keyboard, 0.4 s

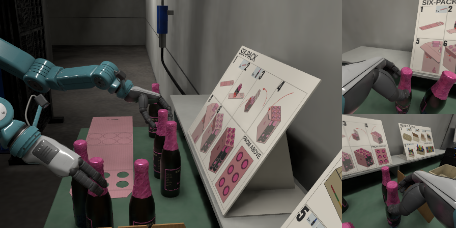R -161 360 612, 44 77 46, 71 0 -70, 50, tips 15 15 125, 21 79 126, 4 80 125. L -27 361 959, 42 74 -53, -78 1 -62, 45, tips 15 -18 124, 21 -78 125, 4 -80 125. Base. Camera 540, 0 33 94, 100 -2 0

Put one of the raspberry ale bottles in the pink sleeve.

R> d8 f25 w7 x2 thumb 0 -1 0 index 0 -1 0 middle 0 -1 0 L> d6 f23 s8 z3 thumb 0 5 0 index 0 -1 0 middle 0 2 0
